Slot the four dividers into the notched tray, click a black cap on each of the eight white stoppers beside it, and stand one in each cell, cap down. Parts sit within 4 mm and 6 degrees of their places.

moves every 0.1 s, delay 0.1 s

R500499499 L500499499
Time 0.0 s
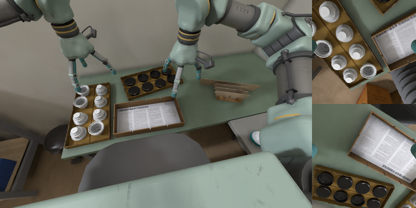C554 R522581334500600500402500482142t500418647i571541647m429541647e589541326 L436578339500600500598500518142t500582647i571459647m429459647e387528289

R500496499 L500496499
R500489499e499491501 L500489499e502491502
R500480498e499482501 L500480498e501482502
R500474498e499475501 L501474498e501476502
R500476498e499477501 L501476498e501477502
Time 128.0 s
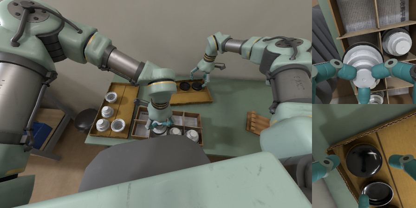C554 R571633388500600500426500432080t500452647i542525647m458524646e593552324 L502618304500600500482500598023t500519631i516490630m483490630e439529311

R498498498 L498499499
hold
hold
hold
hold
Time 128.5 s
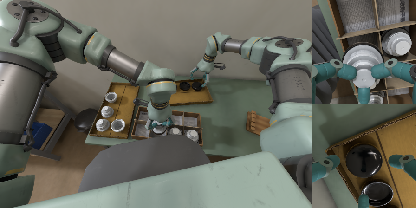C554 R571633388500600500426500432080t500452647i542525647m458524646e594552324 L502618304500600500482500598023t500519631i516490630m483490630e439529311

L499509498503499500500
L498520497506499499500
L498529497
L499532497504500499500
L499532498
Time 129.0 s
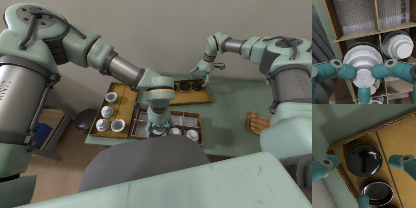C554 R571633388500600500426500432080t500452647i542525647m458524646e593552324 L502623304500600504481496598023t500519631i516490630m483490630e440532312

L499531498
L499526499
L499520498
L499512499
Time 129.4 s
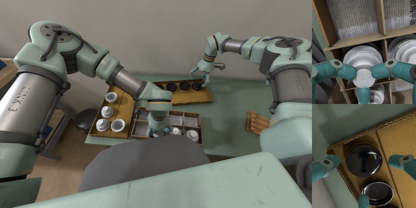C554 R571633388500600500426500432080t500452647i542525647m458524646e593552324 L502634304501600505481495598023t500519631i516490630m483490630e442542314

L499505498
hold
hold
Lt500489493i487509491m514507491
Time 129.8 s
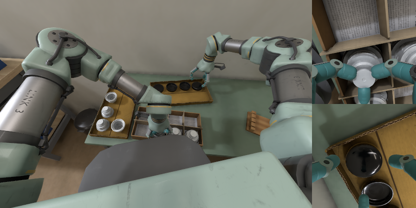C554 R571633388500600500426500432080t500452647i542525647m458524646e593552324 L502637304501600506481495598023t500519631i516490630m483490630e442543314

Lt500496498i495503498m505503498
Lt500501500i500500501m500500501
Lt500502500i501499500m499499500
L499500499t500503500i502499500m498499500
Lt500503499i503498499m497498499
Lt500509501i508496501m493495501
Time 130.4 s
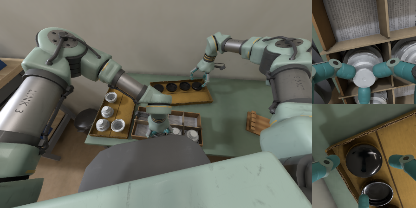C554 R571633388500600500426500432080t500452647i542525647m458524646e593552324 L502637304501600506481495598028t500522632i518489631m480489631e442543314

Lt500507501i510495502m492494502
Li510496503m494496502
Li506498502m498499501
L500496499i500500501m501501501
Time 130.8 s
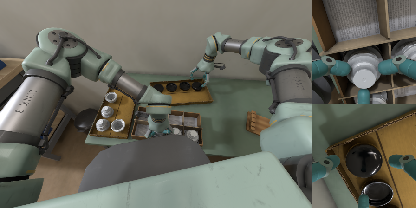C554 R571633388500600500426500432080t500452647i542525647m458524646e593552324 L502637304501600506481495598047t500530633i528484632m473484632e442543314

L500484499i498501500m501501500
L497471500
L481464506500499500500e477470494
L463465513499497500500
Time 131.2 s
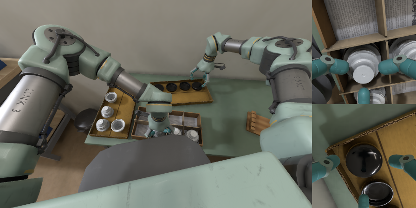C554 R571633388500600500426500432080t500452647i542525647m458524646e593552324 L502633304501600506481494598045t500530633i527485633m474485633e441540313

L445476522499496500500i499500500
L435487527498495500500
L429496530498495500500
L428499530498495500500
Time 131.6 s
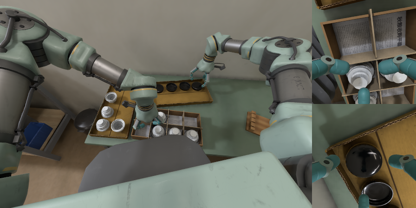C554 R571633388500600500426500432080t500452647i542525647m458524646e593552324 L484625312501600504477496597045t500530633i526485633m474485633e420532309

L427500530499495500500
L427500529499495500500e446498474
L427500529499494501500
L427500530499494501500
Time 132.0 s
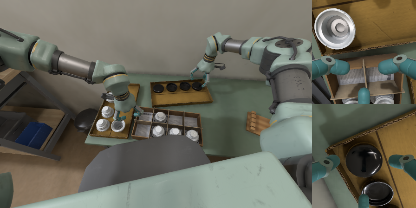C554 R571633388500600500426500432080t500452647i542525647m458524646e594552324 L464625321501600503472498596045t500530633i526485633m474485633e405531302

L428500530499494501500
L431500529499495500500
L441500524499496500500
L454500518499497500500
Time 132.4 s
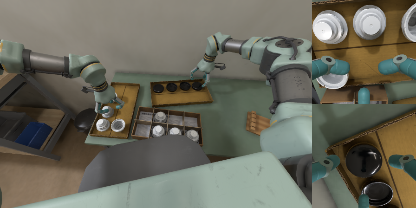C554 R571633388500600500426500432080t500452647i542525647m458524646e594552324 L438625333500600501465499594045t500530633i526485633m474485633e389532292

L472499510
hold
hold
hold
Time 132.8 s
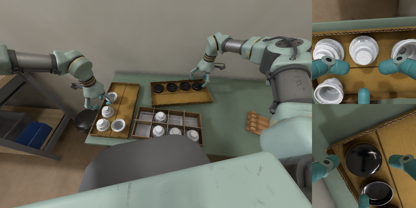C554 R572633388500600500426500432080t500452647i542525647m458524646e594552324 L429625336501600500463500593045t500530633i526485633m474485633e386533290

hold
hold
R498507498 L500509498
R498516498500499500500 L500519498
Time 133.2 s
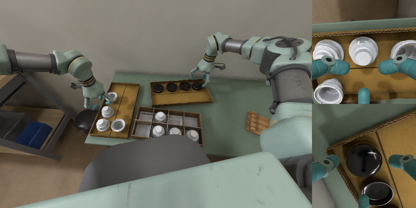C554 R571633388500600500426500432080t500452647i542525647m458524646e594552324 L429625337500600500463500593045t500530633i526485633m474485633e386533290

R498525498 L500529497
R499527499 L500532498
R499524499 L500529498
R499519498 L500524498e501525505
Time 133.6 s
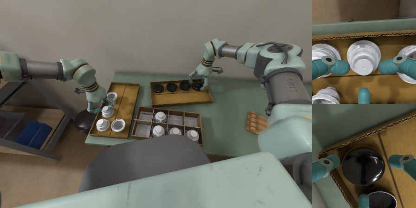C554 R571641388500600500427500432080t500452647i542525647m458524646e593557324 L429634336500600500463500593045t500530633i526485633m474485633e387538292

R499512498 L500515498e500520503
hold
hold
hold
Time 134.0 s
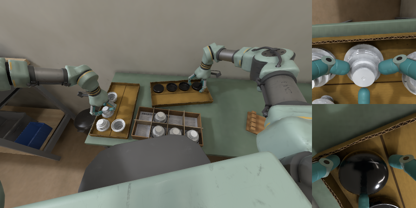C554 R571645388500600500427500432080t500452647i542525647m458524646e591560325 L429640336500600500463500593045t500530633i526485633m474485633e386544293

hold
Rt500508500i493495499m507496500 Lt500494500i493504500m507504500
Rt500512500i490494499m510494500 Lt500490500i490506500m510506500
Rt500507500i494496500m506497501 Lt500494500i495503500m505503500
Rt500513497i482490496m518490496 Lt500496498i496503497m504502497
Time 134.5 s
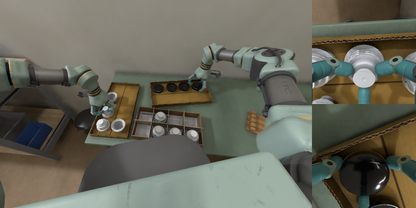C554 R571645388500600500427500432071t500457647i538522647m462522647e591560325 L429639336500600500463500593034t500525634i521487634m479488633e386544293

Rt500528491i465479485m535480485 Lt500498497m503502496
Rt500538483i453473472m547473472 Lt500496498i495503497m504502498
Lm503502499
Ri454474473 Lt500497500m503502499
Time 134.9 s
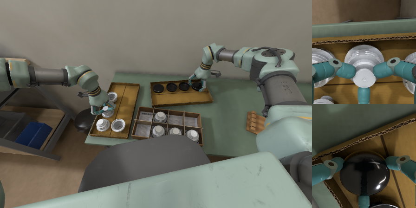C554 R571645388500600500427500432068t500459646i537522646m463521646e591560325 L429640336500600500463500593027t500522631i518490631m481489631e386544293

R499490498t500535485 L499492498t500496499i496503498m505503498
R500475498 L499480498t500495498i494503497m506503497
R497456497500499502500 L500464499t500495498i493504497m506504497
R492439493499497505500 L501448499501500498500t500494497m507504496
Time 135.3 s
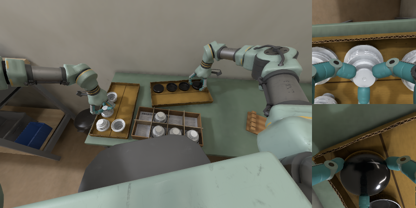C554 R571641388500600500427500432068t500460646i537522646m463522646e592559324 L429636336500600500463500593026t500521632i518490631m482489631e386543292

R483433486499493511500 L504439498502501492500i493505496m508505496
R471436478498489518500 L508437496503502484500t500493497i492505496
R461445471498485524500 L512443495504503477500i491505494m509505495
R454453468498482528500 L514452495505503472500t500492496m510505494
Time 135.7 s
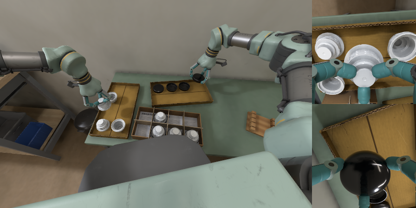C554 R564621384487599498434490426068t500460646i537522646m463522646e598548321 L431618336511599502464502593025t500520632i517490631m482490631e382534286

R452458466500481531500 L515459496507504470500i490506494m510506494
R451460466501481532500 L515463496507504469500t500492495m511506493
R451461466503482533500 L516464496508504469500t500491495i489507493m512507493
R451461466504483533500 L516465496508503469500
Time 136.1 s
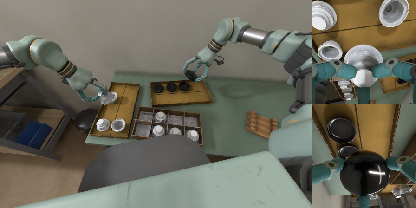C554 R548607373456589492457471414068t500460646i537522646m463522646e607547316 L437604335543590508470506595024t500520632i517490631m482490631e372537276

R451462465505484533500 L516465496508503469500t500490494i488508492m513507492
R451462465507486533500 L516466496509503469500i487508491m513508491
R451463465508487533500e510519491 L516466496509502469500t500489494m514508491
R451463466509488534500e507521493 L517466496509502469500t500489493i486509490m514508490
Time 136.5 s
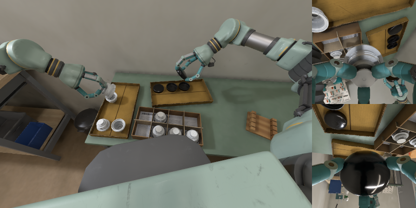C554 R529593361425565487488467406068t500460646i537522646m463522646e613554311 L444591334574566514476507597024t500520632i517490631m483490631e364548266

R450463466510489534500 L517466496509502469500i485509490m515509490e494529488
R450463466511491534500 L517466496509502469500e496531490
R450463466512493534500 L517466496510501469500t500488493i484510489m516509489e498532492
R451464465512495535500 L518467496510501469500t500487492m517509488e500535494
